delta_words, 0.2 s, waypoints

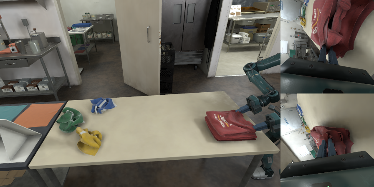R 587 655 775, -87 49 -6, 49 87 0, 8. L 595 656 630, -87 49 9, 50 86 9, 9. Base. Camera 1524, -3 53 85, 100 5 0

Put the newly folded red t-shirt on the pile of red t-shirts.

R right 0 tipaway 0 open 12 L right 1 up 1 near 1 open 16 B500500500
